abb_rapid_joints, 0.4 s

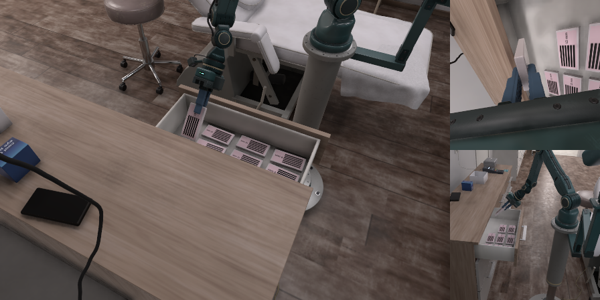R joints 52 47 121 -33 -16 39, 411 -280 177, 68 -1 -73, -73 3 -68, 12. Camera 997 99 851, -56 -28 -78, -44 90 0
MoveAbsJ [51.8,47.4,121.1,-33.5,-16.3,39.0], vmax, fine, tool0;
g_MoveTo 12.0;

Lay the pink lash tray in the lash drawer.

MoveAbsJ [52.2,57.3,109.0,-30.4,-15.6,42.7], vmax, fine, tool0;
g_MoveTo 7.9;
